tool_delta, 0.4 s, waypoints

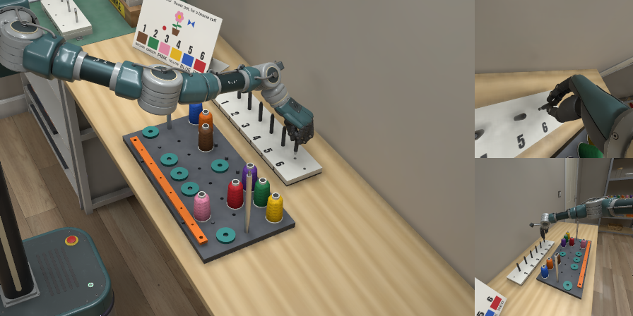R 198 1239 1479, -1 100 0, 96 0 -28, 5, tips 15 36 124, 24 56 126, 6 56 125, -10 41 61, -21 40 55. Base. Camera 2140, 2 67 75, 100 -2 0

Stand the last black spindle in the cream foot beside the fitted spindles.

R498501514501501500495t500504499i499498499m500499499r500500500l500500500 B500499500
